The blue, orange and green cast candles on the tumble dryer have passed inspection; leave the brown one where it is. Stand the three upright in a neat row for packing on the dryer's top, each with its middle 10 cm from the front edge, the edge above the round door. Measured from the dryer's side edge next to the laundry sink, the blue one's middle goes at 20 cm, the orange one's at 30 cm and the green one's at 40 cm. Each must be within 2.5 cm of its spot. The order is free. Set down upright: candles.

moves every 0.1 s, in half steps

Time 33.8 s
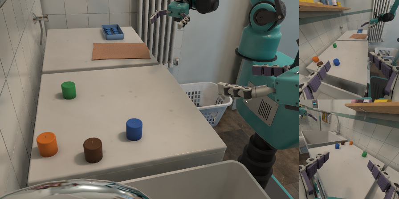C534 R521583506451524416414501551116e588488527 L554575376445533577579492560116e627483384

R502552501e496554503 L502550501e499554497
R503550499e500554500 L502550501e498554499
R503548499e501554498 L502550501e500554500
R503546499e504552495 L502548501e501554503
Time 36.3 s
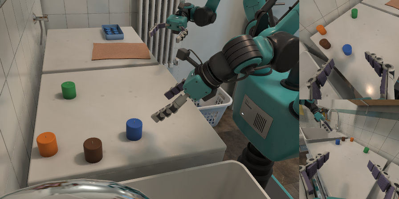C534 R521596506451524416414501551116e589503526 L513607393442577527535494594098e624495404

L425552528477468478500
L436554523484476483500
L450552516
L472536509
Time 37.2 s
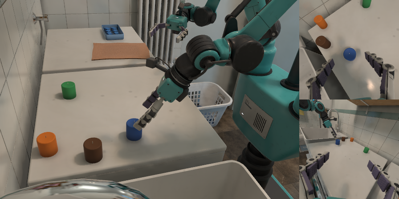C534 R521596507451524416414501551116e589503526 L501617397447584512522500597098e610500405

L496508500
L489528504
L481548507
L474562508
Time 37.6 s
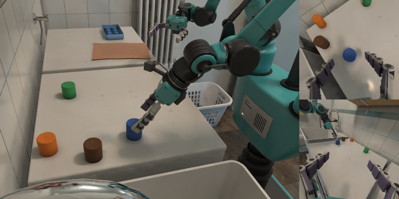C534 R521596507451524416414501550116e589503526 L500620397447584512522500597098e605502404

L473560505
L478552505
L485536504
L495520502
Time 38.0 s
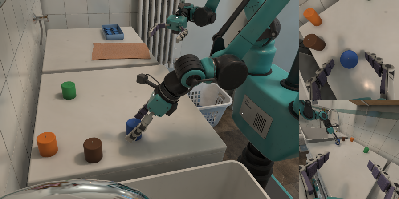C534 R521596506451524416414501550116e589503526 L495631398447584512522500597098e596508403

hold
hold
L503496499500500500460
L501496498500500500460
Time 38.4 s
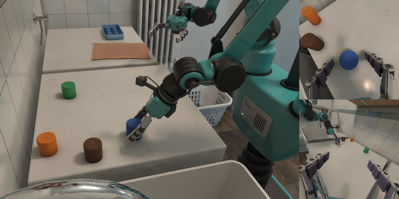C534 R521596506451524416414501550116e589503526 L495633399447584512522500597098e594508403

L501496498500500500460
L503498499500500500460
L503498499500500500460
L503498499500500500460
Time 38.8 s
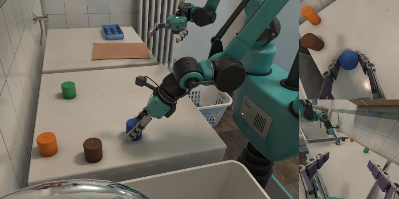C534 R521596506451524416414501550116e589503526 L495633399447584512522500597049e594508403

L503496499500500500460
L503496499500500500490
L503496499500500500490
L501496498500500500490
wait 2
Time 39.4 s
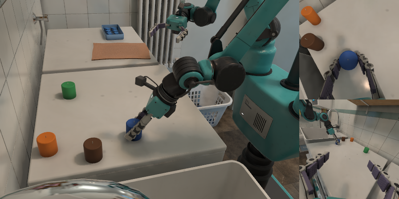C534 R521596506451524416414501550116e589503526 L494632399447584512522500597048e594508403

hold
hold
hold
hold
L505494498
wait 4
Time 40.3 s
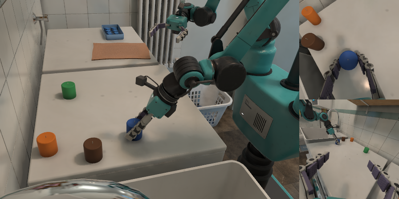C534 R521596506451524416414501550116e589503526 L495632398447584512522500597048e595508403

L505470503
L510446507
L527428522500504500500
L545430537500508500500
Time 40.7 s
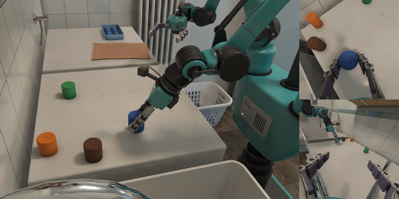C534 R521596506451524416414501550116e589503526 L497624401448584512523500597048e601504404

L564444557501514503500
L577460570502518501500
L586476581502520501500
L591486583500520500500
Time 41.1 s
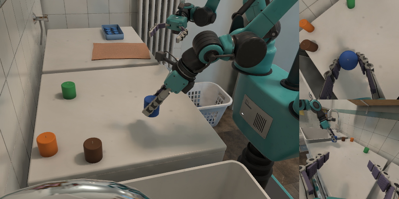C534 R521596506451524416414501550116e589503526 L510618413449584518533500595048e613498408

L592498586500520500500
L593506584502520501500
L586518576503520499500
L573528566503516499500
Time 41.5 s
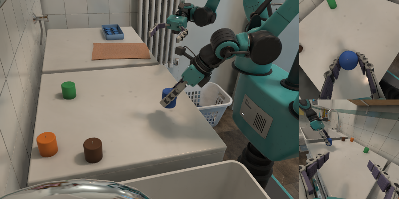C534 R521596507451524416414501550116e589503526 L524620427450584523543500590048e622495412

L551538546
L533542529501506498500
L516532512
hold
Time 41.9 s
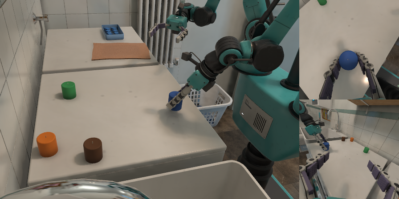C534 R521597506451524416414501550116e589503526 L529627432452584525546500589048e617497413

L504504500500500500500
hold
hold
hold
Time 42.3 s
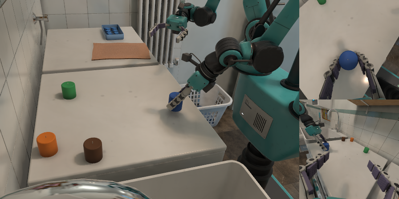C534 R521596506451524416414501550116e589503526 L530627432452584525546500589048e615497413

L502510496
L502524496
L502528496
L502522496
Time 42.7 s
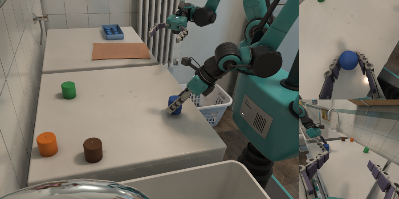C534 R521597506451524416414501551116e589503526 L529631432451584525546500589048e611499413

L504512497
hold
hold
L503496499
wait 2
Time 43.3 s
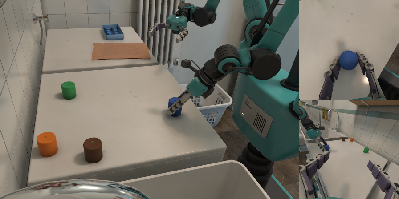C534 R521596506451524416414501550116e589503526 L530632431452584525546500589048e608500413

L503496499500500500534
hold
hold
hold
hold
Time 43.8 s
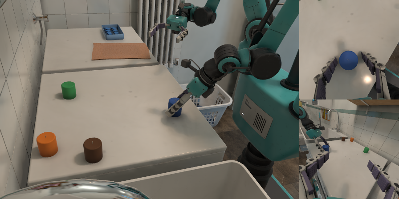C534 R521596506451524416414501550116e589503526 L530632431452584525546500589083e609500413

hold
hold
hold
L501468498
L495436496
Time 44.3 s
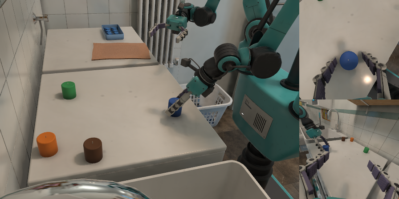C534 R521597506451524416414501550116e589503526 L529631431452584525546500589082e610499413

L485404489
L472388480499498502500
L448390464501494503500
L428400450500490504516
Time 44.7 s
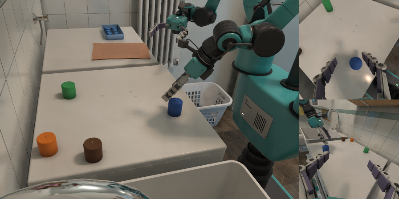C534 R521596507451524416414501550116e589503526 L524613428452584524544500590082e628494412

L409420439502488505500
L399436432502488505500
L392452429502488505500
L389464425502486505500
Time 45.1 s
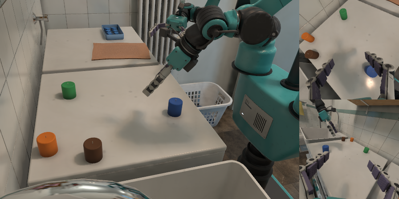C534 R521596506451524416414501550116e589503526 L507603417449583522538500592098e626494411

L387474425499486506500
L387480425499486506500
L387486425500486504500
L387490425500486504500
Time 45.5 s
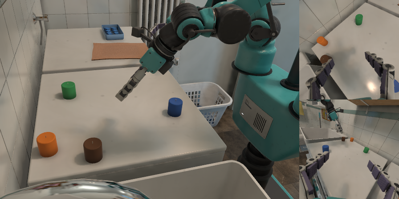C534 R521596507451524416414501551116e589503526 L487600404445582518531500595098e614498407

L387494425502488505500
L387498425502488505500
L387504425502486505500
L387510426500486504500
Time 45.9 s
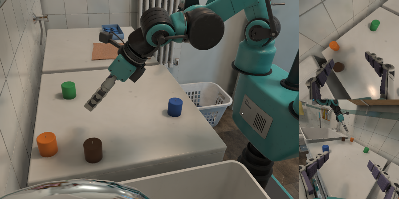C534 R521596506451524416414501551116e589503526 L468600392443581515524500597098e600505403

L388520429499486506500
L390530433499488506500
L401548442500490504500
L415562451500492504500
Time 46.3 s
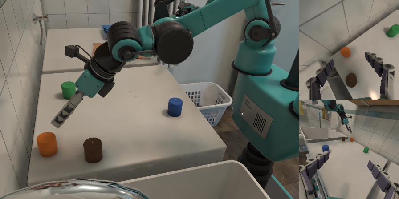C534 R521596506451524416414501551116e590503526 L449606381440579511518500598098e585517398

L439568469
L464562483499496502500
L485542495
hold
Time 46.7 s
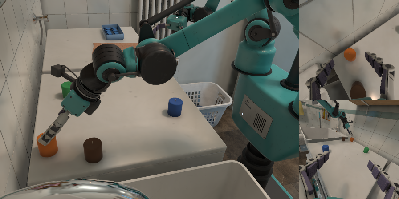C534 R521596506451524416414501551116e590503526 L443616378439579510516500599098e577526395

L500504500
hold
hold
L491520500
L480542504
